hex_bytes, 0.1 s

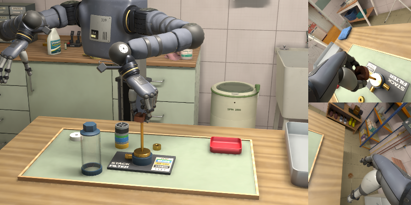R -509 452 1604, 0 100 0, -58 0 -81, 96, tips 15 -12 123, 21 106 124, 4 106 125, -13 107 122, -28 104 102. L -38 516 1348, 2 100 -1, -76 2 65, 20, tips 14 -21 125, 15 -69 125, 6 -44 68, -10 -42 61, -22 -40 55. Base. Camera 693, 0 33 95, 100 0 0

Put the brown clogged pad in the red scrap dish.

8008008008008008000008008008008008008008008008008008008008008008007FA8067FC7F8806718F35800800800800800800800800800800800800800800800800800800
